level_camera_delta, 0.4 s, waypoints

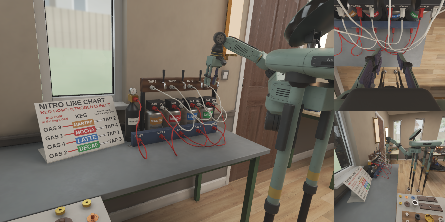R 264 143 1278, -8 99 13, 87 0 50, 40. Base. Camera 1271, 1 25 97, 100 -5 0

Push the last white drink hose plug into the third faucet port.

R545492423500501500500 B500500500
